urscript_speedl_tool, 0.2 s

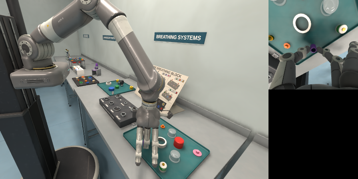R 69 432 432, 0 100 -4, -7 -4 -100, 19, tips 0 -22 175, 30 118 163, 0 21 178, -30 118 162. Base. Camera 487, 2 39 92, 100 -4 0

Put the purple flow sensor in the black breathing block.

speedl(in_tool([-0.099, -0.130, -0.117, 0.00, 0.00, 0.00]), a=5)
rq_move(248)
set_thumb([0.000, 0.006, -0.001])
set_index([0.000, -0.023, 0.015])
set_middle([0.000, 0.000, 0.000])
set_ring([0.000, -0.027, 0.021])
set_base([0.000, 0.000, 0.00])
